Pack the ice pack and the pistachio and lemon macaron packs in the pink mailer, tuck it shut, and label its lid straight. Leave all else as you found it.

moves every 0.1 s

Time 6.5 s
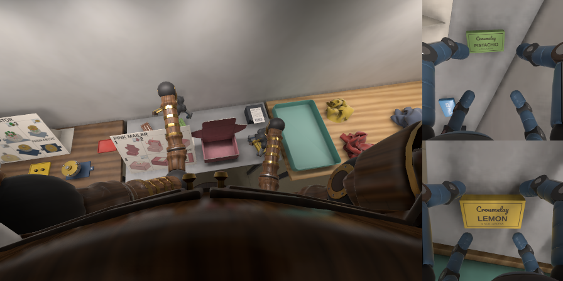C568 R583757343500600500535500594114t500433679i566500679m500566679r434500679e554670244 L449724382500599513404496528104t500562679i561500679m500439679r439500679e467663270

R499504499 L498542501492500499500e508491523
L498540500493500500500e506491523
L498531499495500501500
L499520499496500501500
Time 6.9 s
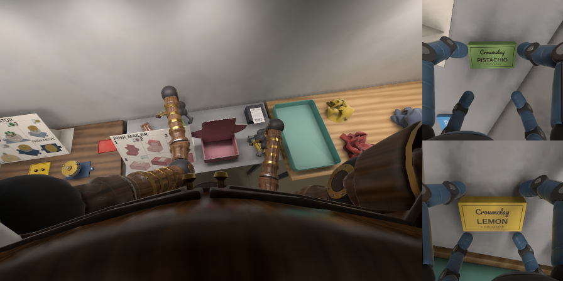C568 R583758343500600500535500594114t500433679i566500679m500566679r434500679e554670244 L449742382501600502404500528106t500563679i563500679m500437679r437500679e470660279

L499509499
hold
hold
hold
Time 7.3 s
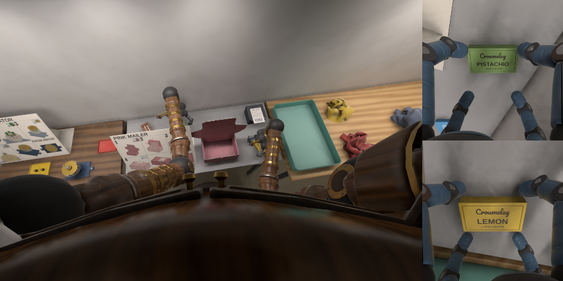C568 R583758343500600500535500594114t500433679i566500679m500566679r434500679e554670244 L449744382500600500404500528106t500563679i563500679m500437679r437500679e470659281

hold
hold
hold
Re505500501
hold
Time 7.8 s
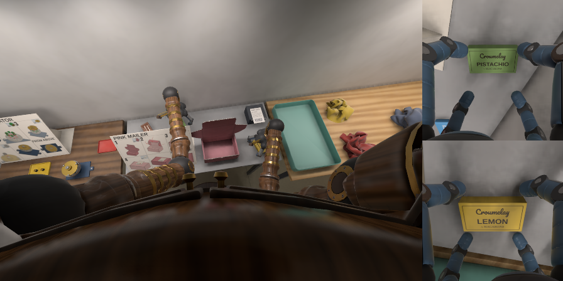C568 R583758343500600500535500594114t500433679i566500679m500566679r434500679e555670243 L449744382500600500404500528106t500563679i563500679m500437679r437500679e470659281

Rt500501500i499500500m500499500r501500500
Rt500507500i493500500m500493500r507500500 L499503499
Rt500512500i488500500m500488500r512500500 L499508499
Rt500512500i488500500m500488500r512500500 L499514499
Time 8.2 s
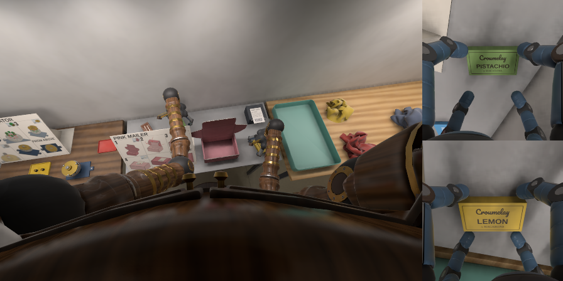C568 R583758343500600500535500594097t500442679i559500679m500559679r441500679e555670244 L449747383500600500404500528106t500563679i563500679m500437679r437500679e469659282

Rt500512500i488500500m500488500r512500500 L499519499
Rt500512500i488500500m500488500r512500500 L499520499
Rt500504499i494500499m500494499r506500499 L500519499
Rt500506497i490500496m500489496r511499496 L500514499
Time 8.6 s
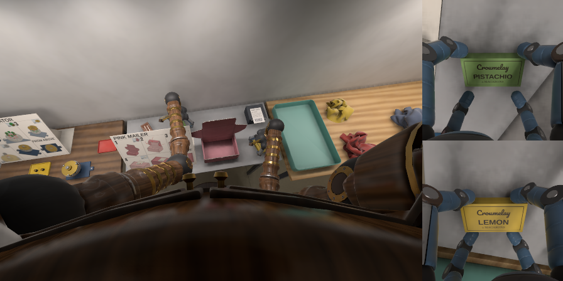C568 R583758343500600500535500594081t500450679i550499679m499550679r449501679e555670243 L449756383500600499404500528106t500563679i563500679m500437679r437500679e468659284

Rt500510496i484501494m501483494r517498494 L499509499
R500494499 L499504499
R500488499t500511497i487504496m504487496r513496496
R499479499500499500500i489506497m506490497r512493496
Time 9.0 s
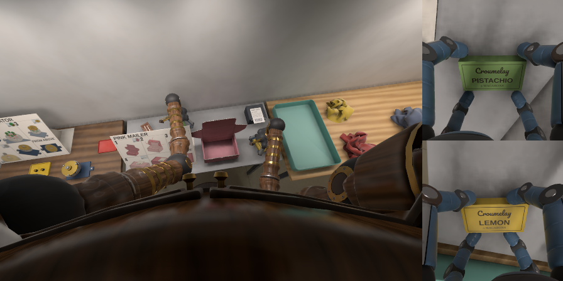C568 R583755343500600500535500594073t500452678i546496677m496545677r454504677e555670243 L448758383500600500404500528106t500563679i563500679m500437679r437500679e467659284

R497469499500498500500i490508497r512492496
R492464497502493500500t500509497m507490497r512491496e502500492
R486465493503487500500
R481469489503484500500i489508497m508490497r512489496
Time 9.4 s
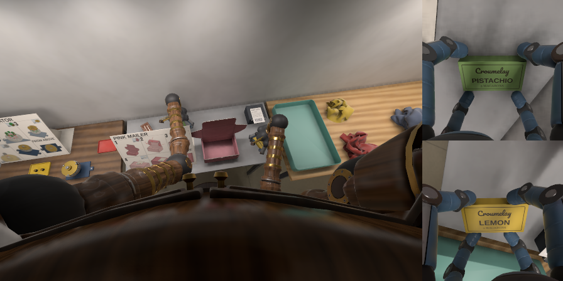C568 R578739341500600503521497598073t500452678i546497677m496545677r454504677e555670238 L448758383500600500404500528106t500563679i563500679m500437679r437500679e467659284

R478475488504483500500
R475482488504483500500i489509497m509490497r512488496
R473486487503483500500
R471489488502482499500i489510497m510490497r512487496 L500500499
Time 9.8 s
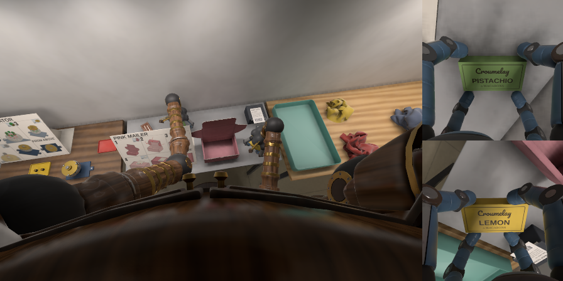C568 R567732336499600509495491599074t500452678i546497677m497545677r454503677e553668228 L448758383500600500404500528106t500563679i563500679m500437679r437500679e468659284

R470492489501482499500
R469494489500483499500i489511496
R467496490499483499500
R466498492499483499500i489512496m511490496
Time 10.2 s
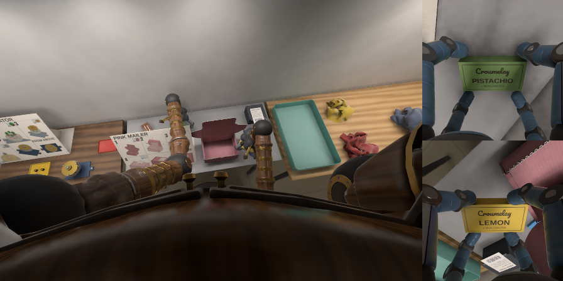C568 R553729332499600509468492594074t500452678i546497677m497546677r453503678e554667222 L449758383500600500404500528106t500563679i563500679m500437679r437500679e468659284

R465499494498483499500
R465500496497483499500
R464500498497483499500i489512496m513489496
R463500500497483499500
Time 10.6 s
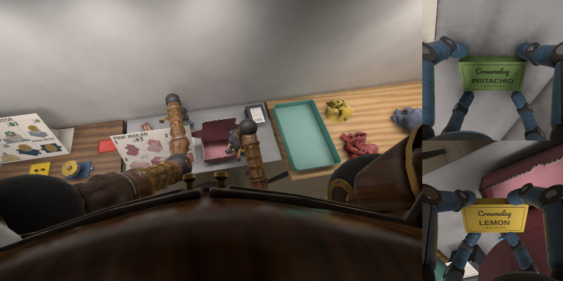C568 R537730331500600504444496583074t500452678i546497677m497546677r454503677e556667225 L449758383500600500404500528106t500563679i563500679m500437679r437500679e468659284

R461501501497483499500
R460502503498483500500
R461501505498483500500
R467500505498486500500
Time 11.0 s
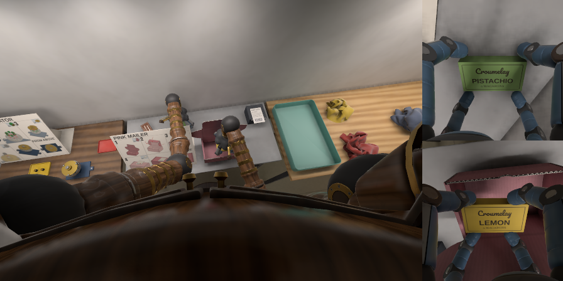C568 R520730333501600501424500565074t500452678i546497677m497546677r454503677e557669234 L449758383500600500404500528106t500563679i563500679m500437679r437500679e468659284

R475500504499490501500
R486500502500494501500
hold
hold
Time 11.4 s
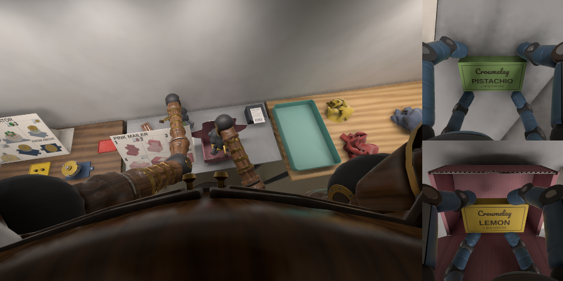C568 R515731334500600500419500559074t500452678i546497677m497546677r454503677e557670239 L449758383500600500404500528106t500563679i563500679m500437679r437500679e468659284

R500500499500500501500
hold
hold
R500499499 Le504497503
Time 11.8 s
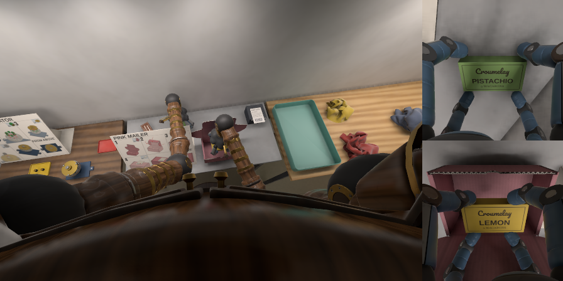C568 R515731334500600500419500559074t500452678i546497677m497546677r454503677e557670239 L449758383500600500404500528106t500563679i563500679m500437679r437500679e468659284

L501498499
hold
L500499499
hold
R500501500 Lt500496500i496500500m500504500r504500500
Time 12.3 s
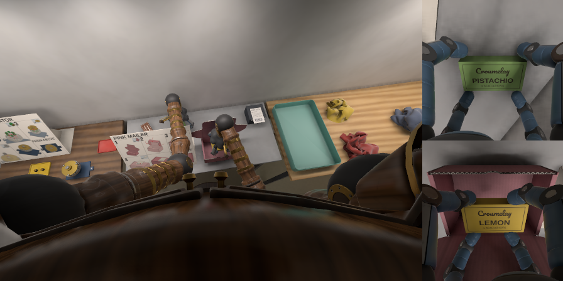C568 R515731334500600500419500559074t500452678i546497677m497546677r454503677e557670239 L449758383500600500404500528106t500563679i563500679m500437679r437500679e469658284

R500505502 Lt500490500i490500500m500510500r510500500
R499510503 Lt500487500i488500500m500512500r512500500
R499517504 Lt500487500i487500500m500513500r513500500
R499523505 Lt500497499i496500499m500504499r504500499
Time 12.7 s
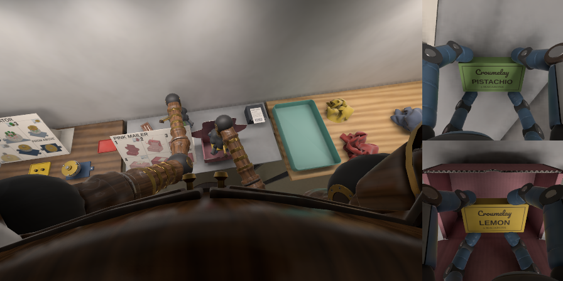C568 R514736335500600500419500559074t500452678i546497677m497546677r454503677e557670240 L449758383500600500404500528083t500551679i552500679m500448679r448500679e469658284

R499525504 Lt500495498i491500497m500509497r509500497
R499526502 Lt500490496i485499495m501515495r516501495
R500526500 Lt500488496i483499494m501517494r518501494
R500524499501500500500 L500497499i487497496m502516495r514503496
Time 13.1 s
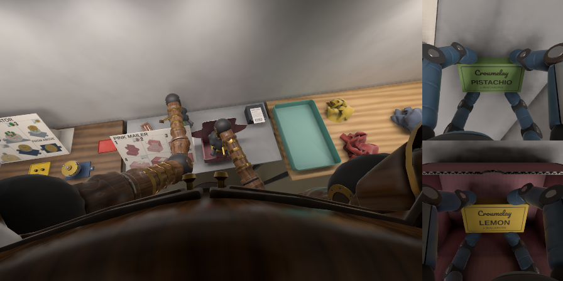C568 R514748337500600499419500559074t500452678i546497677m497546677r454503677e557670242 L449758383500600500404500528076t500548678i546503677m497453677r453496678e469658284

R500521499 L500491499i489495497m504513496r512507496
R500517499 L500483499i490493497m506510497r511509496
R500511499 L501473499501499499500i490492497m507511497r511510496
R501506499 L502464499502499498500
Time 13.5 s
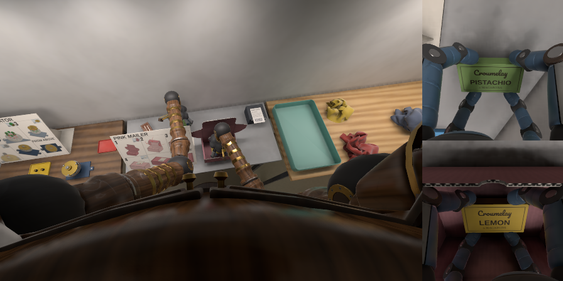C568 R514756337500600500419500559074t500452678i546497677m497546677r454503677e557670243 L449751383500600501404500527074t500548678i545503677m496454677r454496677e469659281

R505502498 L505456499504499496500i490492497m508511497r511511497e504503488
R509500497 L509451500506498494500e505503486
R515499496 L511450499507497494500t500490497i490491497r511512497e503504485
R519499495 L511450499508497494500e501504486
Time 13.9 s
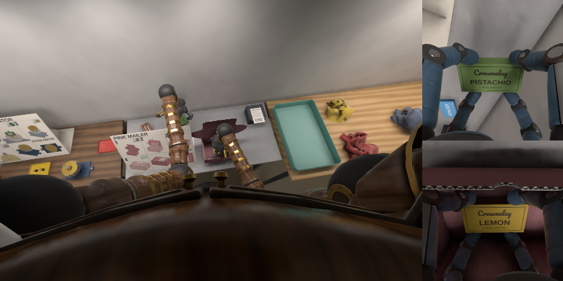C568 R518757336500600500419500559074t500452678i546497677m497546677r454503677e557670240 L453730383507599511403504525074t500548678i545503677m497454677r454497677e470662273

R520499495 L512450498508497493500m509511497r512513496e501503486
R520499495 L513450496508496493500e501503486
R521499495500500499500 L515451494509495494500e500504484
R519499495 L516453491509495494500t500491497i491490497m510511496r511512496e493506481
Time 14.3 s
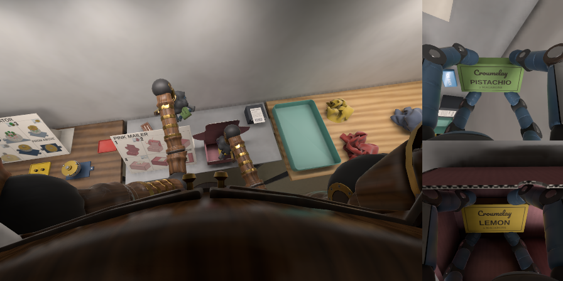C568 R527757334500600500419500559074t500452678i546497677m497546677r454503677e558669236 L459707383515596525402510519074t500548678i545503677m497454677r454498677e469664265

R513500496 L517458488508494495500e474510478
R508499497 L516464486508493495500e457512478
R504499498 L514471485507494495500i491489497m511511496e448511481
R501499499 L512478485505494495500e443507487
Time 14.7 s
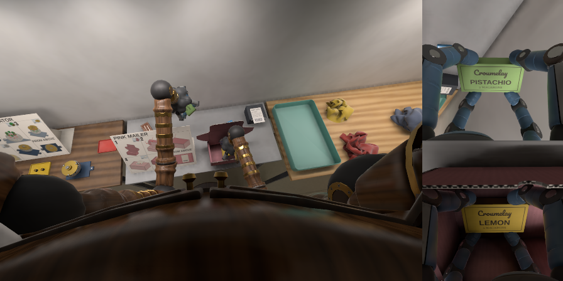C568 R532757333500600500419500559074t500452678i546497677m497546677r454503677e558669234 L466690378517591539402514511074t500548678i545502677m497455677r455498677e450669255

L508488489503496496500
Li490489497m512511497
hold
hold
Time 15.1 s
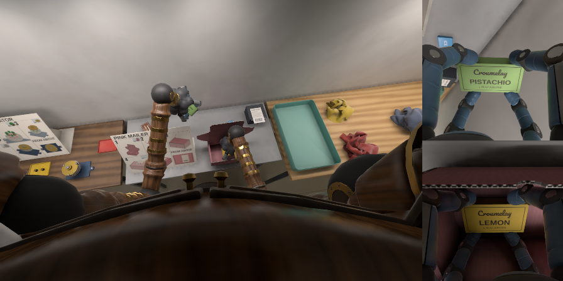C568 R532757333500600500419500559074t500452678i546497677m497546677r454503677e558669234 L469687375519589542402517508074t500548678i545502677m498454678r455498677e439670254

hold
L500499498
hold
L500499497
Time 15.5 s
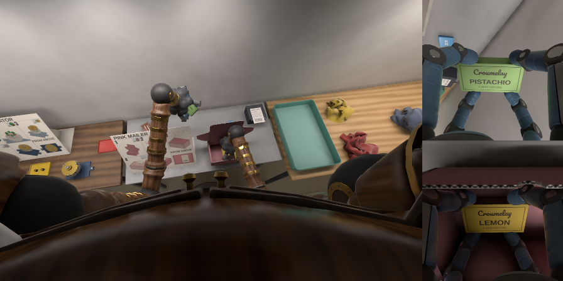C568 R532757333500600500419500559074t500452678i546497677m497546677r454503677e558669234 L469687375519589542402517508074t500548678i546502678m498454678r454498677e438670254

hold
hold
Rt499508497i490506497m506490497r511494496
Rt500504499i495504499m504496499r505496499
Rt500499500i500501500m501500500r500499500
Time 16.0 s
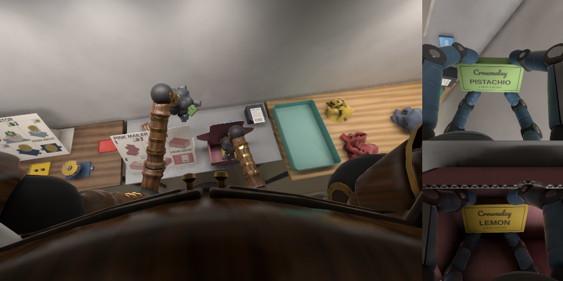C568 R532757333500600500419500559074t500452678i546497677m497546677r453504677e558669234 L469687375519589542402517508074t500548678i546503678m498454678r454497677e437670253

Ri501501500m500501500r499499500
Rt500498500i502501500m501502500r498499500
Rt500498500i503501500m501502500r498499500
Rt500496500i504501500m501504500r497498500
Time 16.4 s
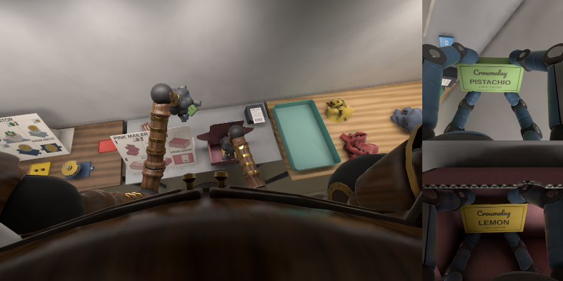C568 R532757333500600500419500559079t500450678i549496678m496548678r451504678e558669234 L469687375519589542402517508074t500548678i546503678m498454678r454497677e437670253

Rt500491500i510503500m503510500r491497500
Rt500489501i509503501m504512501r489496501
Rt500490501m504512501r489497501
Rt500493501m502506501r491498501
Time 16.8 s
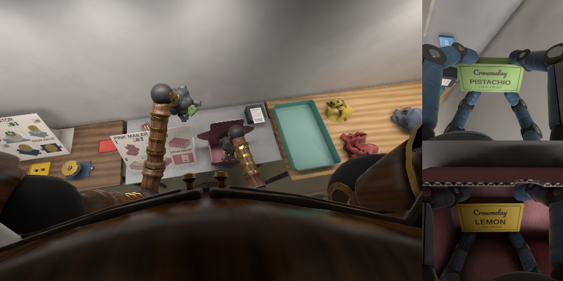C568 R532757333500600500419500559100t500440679i558499678m500559678r442499679e558669234 L469687375519589542402517508074t500548678i546503678m498454678r454497677e437670253

Rt500496500m500500501
Rt500501500r499501500
Rt500505499i494501499m499494499r507502499
Rt500510498i487501497m500488497r515502497
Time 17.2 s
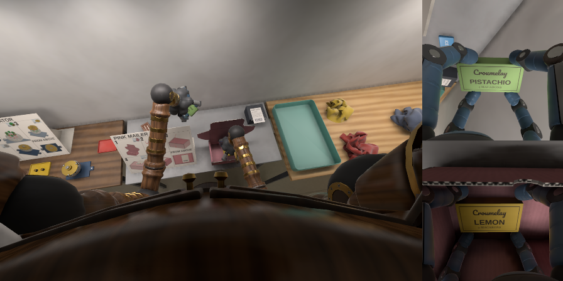C568 R532757333500600500419500559100t500439679i558500679m500559679r440498679e558669234 L469687375519589542402517508074t500548678i546503678m498454678r454497677e437670253

Rt500514497i483500496m500483496r520502496
Rt500499501i506500501m500503501r497501501
Ri511501502m501509502r490500502
Rt500493501i513502502m501511502r487499502
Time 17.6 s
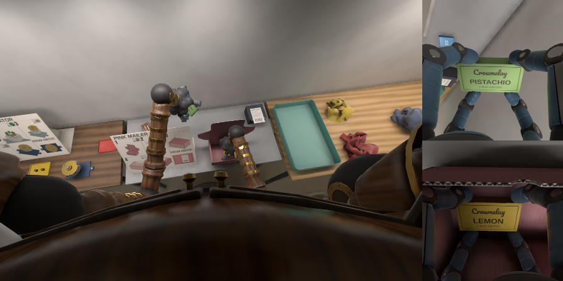C568 R532757333500600500419500559092t500443679i555500678m500555678r446500678e558669234 L469687375519589542402517508074t500548678i546503678m498454678r454497677e437670253

Rt500500501i502501501m501502501r497499501
Rt500503500i497500500m500496500r504500500
Rt500508499i488499498m500488498r512501498 Lt499491497i488488495m512512495
Rt500512497i482499496m500482496r518501496
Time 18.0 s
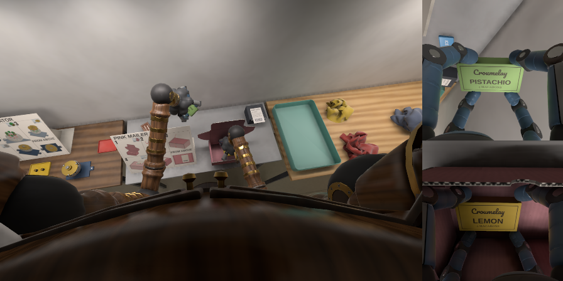C568 R532757333500600500419500559090t500445679i555500678m500555679r446500679e558669234 L469687375519589542402517508074t500548678i546503678m498454678r454497677e437670253

Rt500499500i501500500m500501500r498500500
R500494499r493499501
R500487499t500494501i508502502m501508502r491498502
R499478499t500497500m501504501r495499501
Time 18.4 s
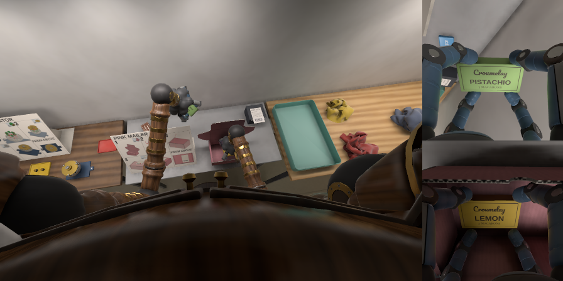C568 R532754333500600500419500559091t500444679i555500679m500555679r445500679e558669233 L469687375519589542402517508074t500548678i546503677m498454677r454497677e437670253

R498471499t500499500i501500500m500501500r499500500 L500499498
R498466498t500501500 L503495492500498499500
R499464496500501500500 L507490485500495497500
R502467492501504500500r501500500 L511486476501492494500e460497492
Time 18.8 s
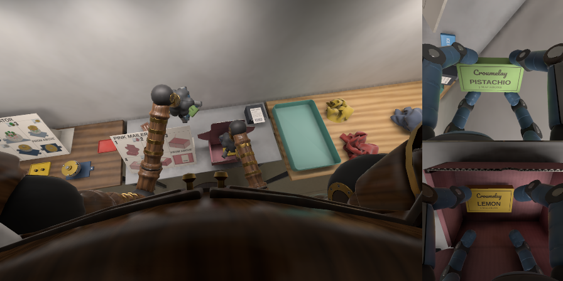C568 R531740333500600501420500560092t500444679i556500679m500556679r444500679e558669231 L470685372519589542402519504074t500548678i546503677m498454677r454497677e430670253

R507472488503508501500e496496481 L515485467501490492500
R511475487505512502500 L517487460501489490500
R515479487507514502500 L520490456501489489500
R519482489507515502500 L522494454500488489500
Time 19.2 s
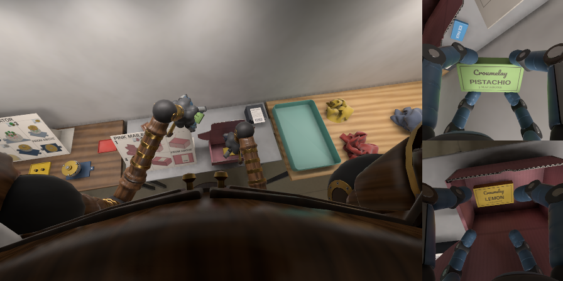C568 R536728328499600509431493572092t500444679i556500679m500556679r444500679e557666220 L478680356523585548406532488074t500548678i546503677m498454677r454497677e409666245

R522484492507516503500 L524500454499488489500
R523487495507516503500 L525507457497487489500
R524490497507515503500 L528514460494487491500
R527492499507515504500 L531520465492487494500
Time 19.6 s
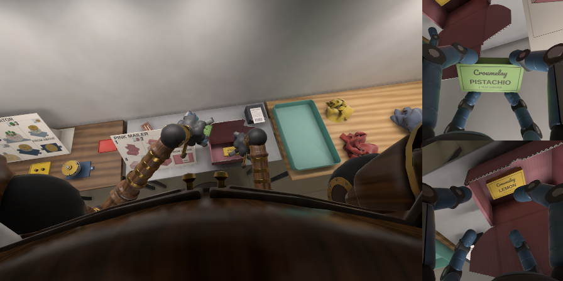C568 R546722327497598520451481585092t500444679i556500679m500556679r444500679e554662210 L489683337526583550417545468074t500548678i546503677m498454677r454497677e400663237

R529494501507515505500 L533525472490488497500
R531496504508515505500e501494486 L535528478488489499500
R532499506507515505500e505496489 L536531484487489501500
R533501508507515506500e504498494 L537533489487489502500
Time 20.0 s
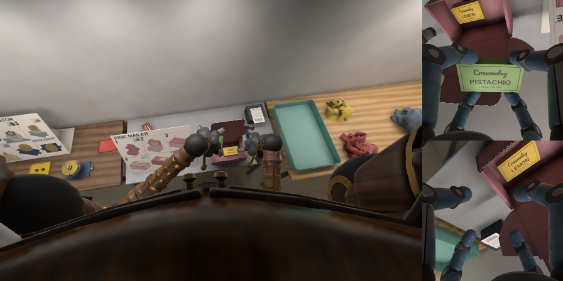C568 R559720329495595531474469591092t500444679i556500679m500556679r444500679e554660204 L504696327519590540426540445074t500548678i546503677m498454677r454497677e412667240

R535502510507515506500e507499496 L536535493486490503500
R536503513507514506500e504500501 L533536497486491504500
R538505515507514507500e498502506 L531537502486492505500
R539506516507514508500e501505509 L528539507485493505500
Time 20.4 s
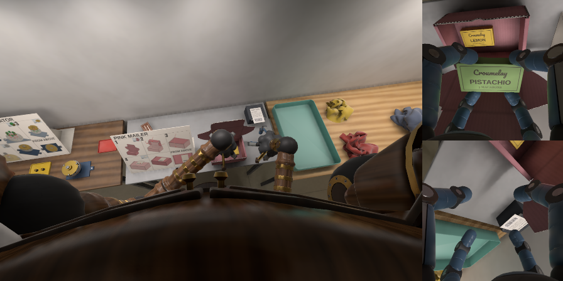C568 R575722335494591542499458591092t500444679i556500679m500556679r444500679e554660205 L518713325508597522434521428074t500548678i546503677m498454677r454497677e434670247

R540506518507514508500 L524540511485493504500
R536505517507512507500 L520536512487494504500
R528503513505509505500 L513527510490496503500
R517502507503506503500 L506516506494497501500
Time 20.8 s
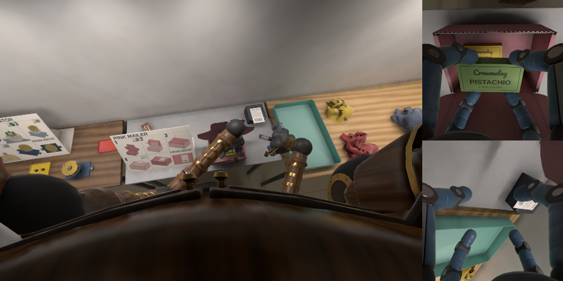C568 R591724343492586551520451585092t500444679i556500679m500556679r444500679e554663211 L527729329500600502440501420074t500548678i546503677m498454677r454497677e454669254

R506499502 L500506502
hold
hold
hold
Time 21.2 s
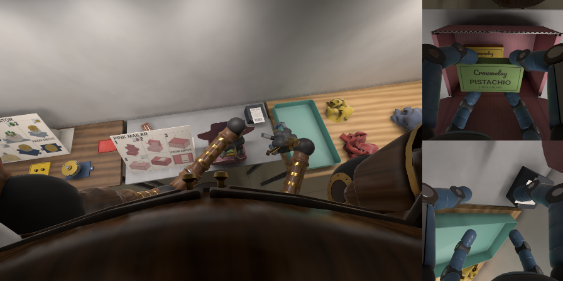C568 R593724344492585552523450584092t500444679i556500679m500556679r444500679e554664212 L527731330500600500441500419074t500548678i546503677m498454677r454497677e456668255

hold
hold
R499500500 L499500501
L499500501
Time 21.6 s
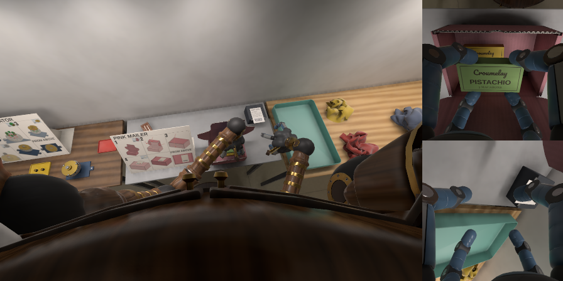C568 R593725344492585552522450584092t500444679i556500679m500556679r444500679e554664212 L527731330500600500441500419074t500548678i546503677m498454677r454497677e455668255

hold
hold
L500505501
L501511503
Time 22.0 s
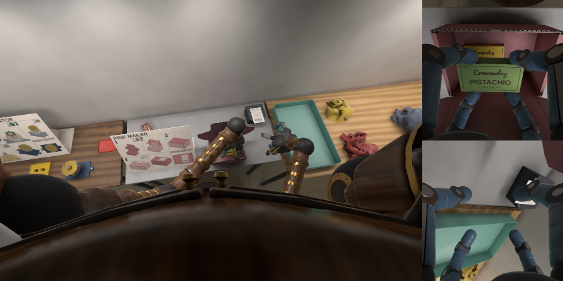C568 R593725344492585552522450584092t500444679i556500679m500556679r444500679e554664213 L528732331500600500441500419074t500548678i546503677m498454677r454497677e456668256

L502518504500501500500
L502524504
L502526503
L502524501
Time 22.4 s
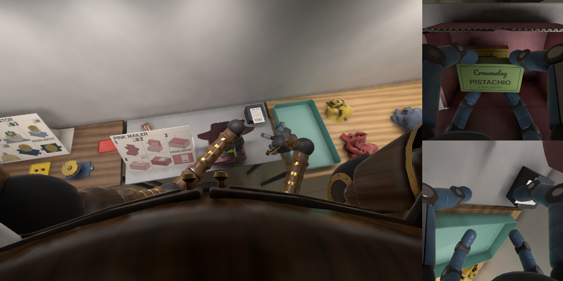C568 R593725344492585552522450584092t500444679i556500679m500556679r444500679e554664212 L529743333499600499440499420074t500548678i546503677m498454677r454497677e458668257

L500520500
L499515499
L499510499
L499507499
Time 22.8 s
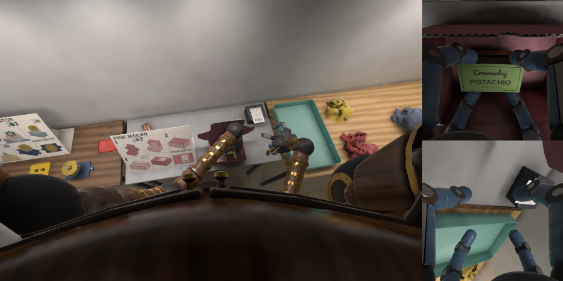C568 R593725344492585552522450584092t500444679i556500679m500556679r444500679e554664212 L529750333500600500440499420074t500548678i546503677m498454677r454497677e459668258

L499503499
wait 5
L499499499
hold
hold
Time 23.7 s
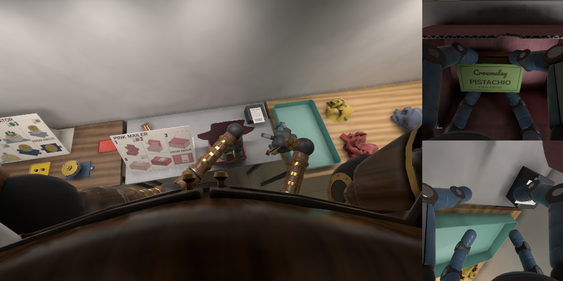C568 R593725344492585552522450584092t500444679i556500679m500556679r444500679e554664212 L529751333500600500440500420074t500548678i546503677m498454677r454497677e459668258

Lt500495499i494496499m504506499r506504499
Lt500501500i499500500m500501500r501500500
Li501500500m500499500r499500500
Lt500502500i502499500m501498500r499501500
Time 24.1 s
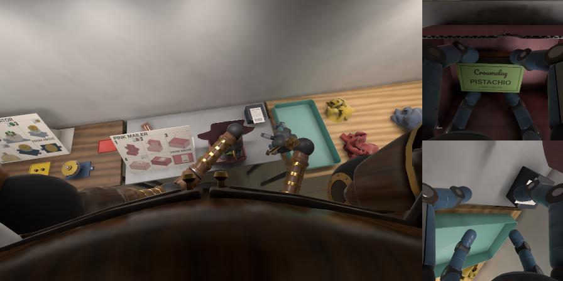C568 R593725344492585552522450584092t500444679i556500679m500556679r444500679e554664212 L529751333500600500440500420077t500549678i547505678m497453678r452495678e459668258

Lt500502500i503498500m501498500r498502500
Lt500503500i503498500m501497500r498502500
Lt500504500i504498500m501496500r496502500
hold
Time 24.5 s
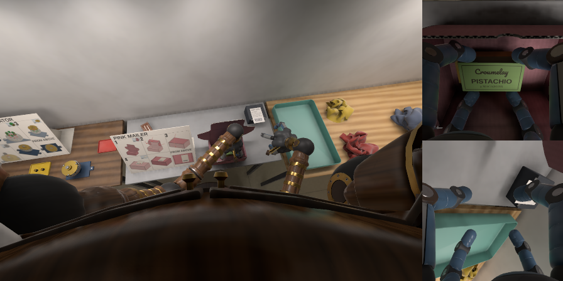C568 R593725344492585552522450584092t500444679i556500679m500556679r444500679e554664212 L529751333500600500440500420085t500553678i551503678m498449678r449497678e459668258

Lt500501500m501498500
L499499499i502499500m501497500r498501500
L499495498t500501501i502498501m502497501r498502501
L499488498i503498501r498502501
L499478497
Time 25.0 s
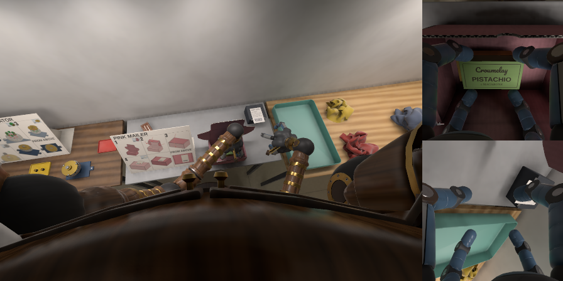C568 R593725344492585552522450584092t500444679i556500679m500556679r444500679e554664212 L529749333500600500440500420090t500555679i554501678m500445679r446499679e458668257

L498468496t500501500m500499500r499501500
L493463492501498499500m500499500
L484462485504493497500
L473468477506489496500
